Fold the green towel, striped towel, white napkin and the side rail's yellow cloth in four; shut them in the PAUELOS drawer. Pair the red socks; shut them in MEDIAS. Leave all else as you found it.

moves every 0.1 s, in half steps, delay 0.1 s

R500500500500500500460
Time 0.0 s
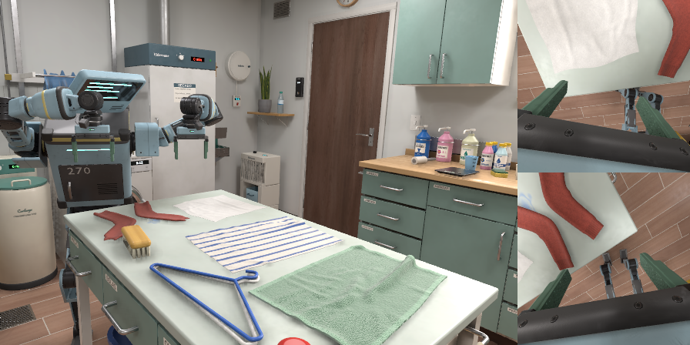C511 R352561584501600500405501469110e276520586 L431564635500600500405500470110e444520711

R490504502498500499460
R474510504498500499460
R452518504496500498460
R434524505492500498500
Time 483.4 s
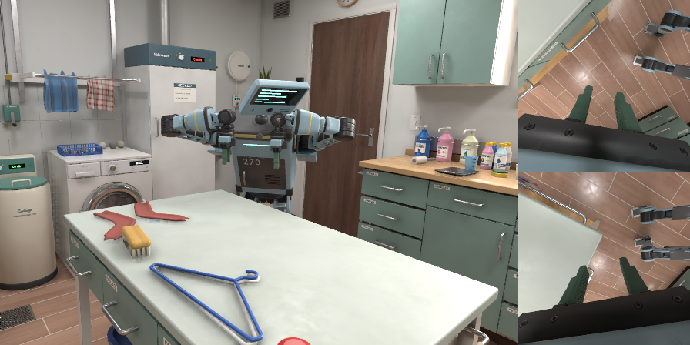C511 R462577685500600500518500598050e390537710 L522577668500600499518501598036e597531678

B499459526
B499459525
B499460525
B498461525
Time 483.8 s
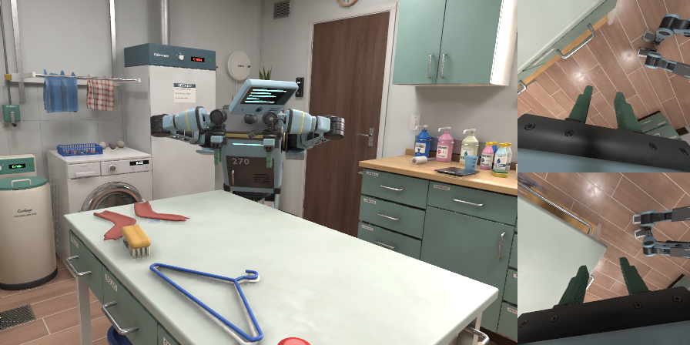C511 R452577685500600500510500599050e378537704 L513577673500600499510501599036e587531688

B498462524
B498461524
B499461524
B499463524
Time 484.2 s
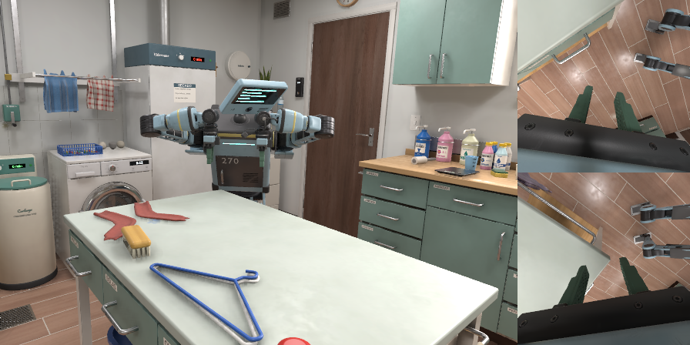C511 R444577685500600500504500600050e371537700 L506577676500600499504501600036e579531695

B499464523
B498464523
B498465522
B499465522
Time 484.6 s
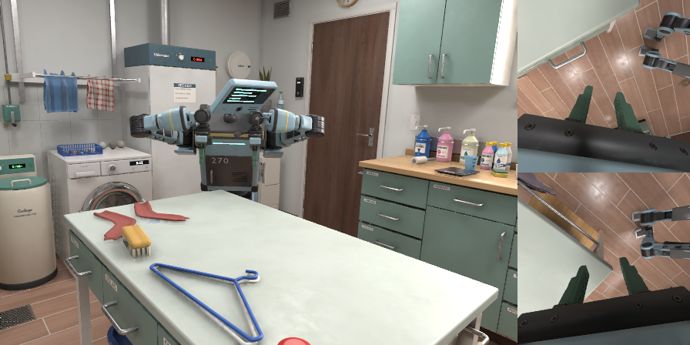C511 R434577684500600500496500600050e359537692 L496577680500600499496501600036e567531706

B499466521
B499467520
B498468520
B498469520
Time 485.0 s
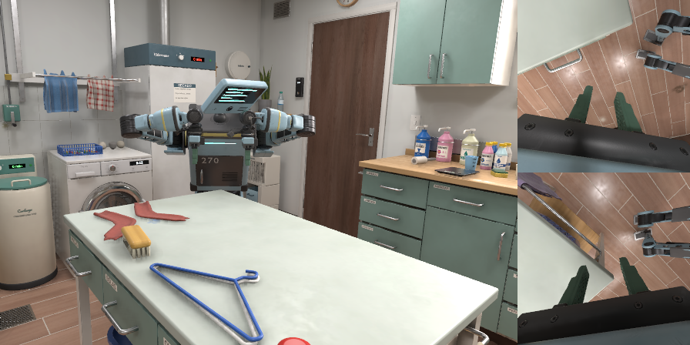C511 R427577682500600500490500599050e352537687 L489577682500600499490501600036e560531711

B499470519
B499471518
B499472518
B499472518
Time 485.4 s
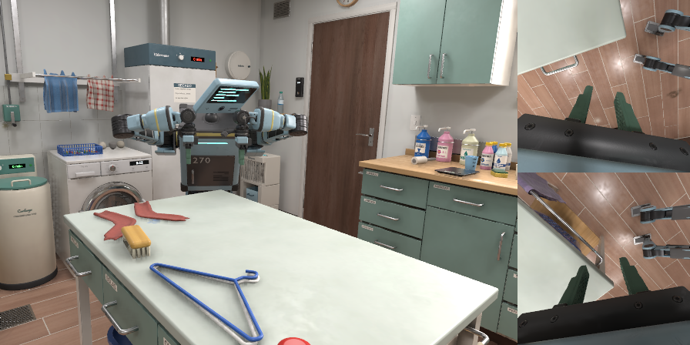C511 R419577680500600500484500599050e343537679 L481577684500600499484501599036e549531718

B499473517
B499475515
B499476515
B499477515
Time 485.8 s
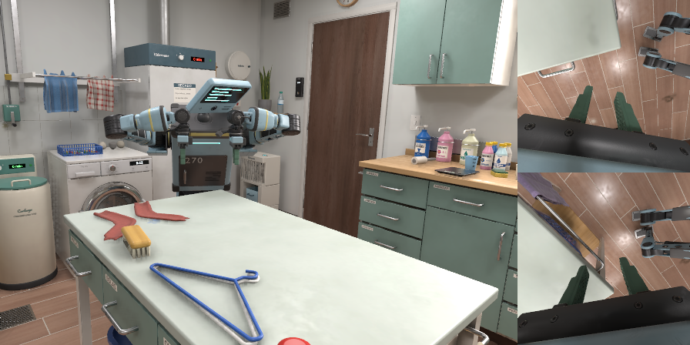C511 R413577678500600500479500598050e338537673 L475577685500600499479501598036e541531722

B499478514
B499480513
B499481512
B499482511
